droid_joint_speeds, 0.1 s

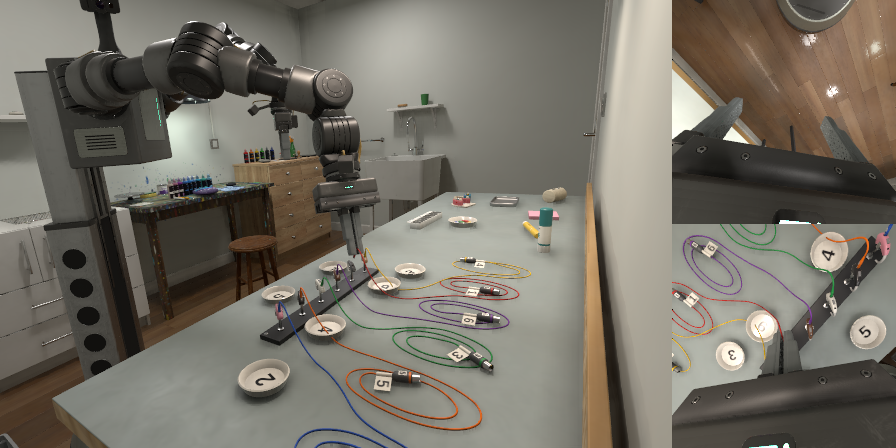R joints 94 44 -125 49 -67 3 2, 594 -636 899, 4 -34 -94, -99 -12 0, 2. L joints 123 -20 -128 74 -48 42 -170, 519 -95 1051, 0 0 -100, 0 100 0, 110. Torso joints 754. Camera 450 -1241 1097, 18 96 -24, 98 -20 -6

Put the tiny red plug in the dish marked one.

[-0.03, -0.41, -0.08, -0.82, -0.10, 0.54, -0.35, 1.00, -0.01, 0.00, -0.01, -0.01, 0.00, 0.01, -0.01, 0.00, 0.000]
